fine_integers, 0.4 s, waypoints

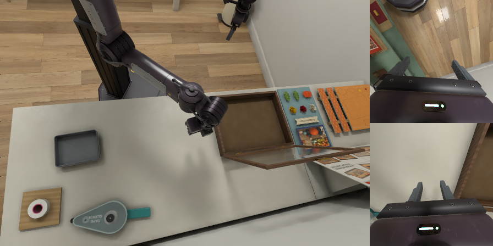R 459 -336 101, 0 1 -100, 77 63 0, 45. L 480 287 48, 0 0 -100, 0 100 0, 110. Base. Camera 365 -578 777, 6 35 -94, 94 31 17
45918,-33646,10070,-13456,-28338,-111,4519,48040,28676,4802,0,-31395,8,11000,0,0,0

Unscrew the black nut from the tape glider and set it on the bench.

41377,-43383,9937,-22432,-21962,-16,4522,48059,28682,4801,1,-31406,3,11000,-16,-2,0
